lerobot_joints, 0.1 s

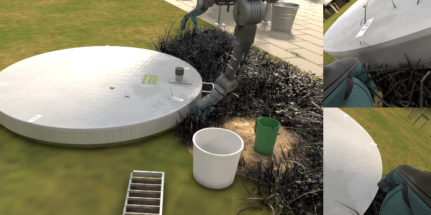R joints 10 17 -39 89 -5 -58 45, 509 -111 326, 0 0 -100, 100 0 0, 96, tips 15 -12 123, 21 106 124, 4 106 125, -13 107 122. L joints -17 10 -29 39 -75 -37 147, 123 312 26, -1 0 -100, -67 -74 1, 11, tips 15 -27 124, 15 -62 125, 6 -44 66, -11 -41 58. Torso joints 6. Base. Camera -569 1527 801, 54 -70 -46, -78 -63 3
{"right_j1.pos": 10.2, "right_j2.pos": 17.5, "right_j3.pos": -39.3, "right_j4.pos": 89.0, "right_j5.pos": -5.2, "right_j6.pos": -57.8, "right_j7.pos": 45.0, "right_grip.pos": 100, "right_thumb_x.pos": 14.9, "right_thumb_y.pos": -12.0, "right_thumb_z.pos": 123.1, "right_index_x.pos": 21.1, "right_index_y.pos": 105.6, "right_index_z.pos": 124.2, "right_middle_x.pos": 4.0, "right_middle_y.pos": 106.3, "right_middle_z.pos": 125.3, "right_ring_x.pos": -12.5, "right_ring_y.pos": 106.7, "right_ring_z.pos": 121.6, "left_j1.pos": -17.5, "left_j2.pos": 9.8, "left_j3.pos": -28.7, "left_j4.pos": 39.1, "left_j5.pos": -75.5, "left_j6.pos": -37.2, "left_j7.pos": 147.5, "left_grip.pos": 11, "left_thumb_x.pos": 15.2, "left_thumb_y.pos": -27.0, "left_thumb_z.pos": 124.1, "left_index_x.pos": 15.3, "left_index_y.pos": -62.1, "left_index_z.pos": 125.4, "left_middle_x.pos": 6.0, "left_middle_y.pos": -43.6, "left_middle_z.pos": 66.2, "left_ring_x.pos": -10.6, "left_ring_y.pos": -41.4, "left_ring_z.pos": 58.5, "t1.pos": 6.3, "forward.pos": 0.0, "left.pos": 0.0, "turn_left.pos": 0.0}

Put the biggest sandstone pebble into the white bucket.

{"right_j1.pos": 10.2, "right_j2.pos": 17.4, "right_j3.pos": -39.3, "right_j4.pos": 89.0, "right_j5.pos": -5.3, "right_j6.pos": -57.8, "right_j7.pos": 45.0, "right_grip.pos": 100, "right_thumb_x.pos": 14.9, "right_thumb_y.pos": -12.0, "right_thumb_z.pos": 123.1, "right_index_x.pos": 21.1, "right_index_y.pos": 105.6, "right_index_z.pos": 124.3, "right_middle_x.pos": 3.9, "right_middle_y.pos": 106.3, "right_middle_z.pos": 125.3, "right_ring_x.pos": -12.6, "right_ring_y.pos": 106.7, "right_ring_z.pos": 121.6, "left_j1.pos": -21.8, "left_j2.pos": 11.3, "left_j3.pos": -27.0, "left_j4.pos": 46.9, "left_j5.pos": -72.5, "left_j6.pos": -38.0, "left_j7.pos": 142.2, "left_grip.pos": 0, "left_thumb_x.pos": 15.4, "left_thumb_y.pos": -31.8, "left_thumb_z.pos": 123.2, "left_index_x.pos": 15.4, "left_index_y.pos": -57.3, "left_index_z.pos": 124.2, "left_middle_x.pos": 5.8, "left_middle_y.pos": -43.7, "left_middle_z.pos": 66.4, "left_ring_x.pos": -10.6, "left_ring_y.pos": -41.5, "left_ring_z.pos": 58.5, "t1.pos": 6.3, "forward.pos": 0.0, "left.pos": 0.0, "turn_left.pos": 0.0}
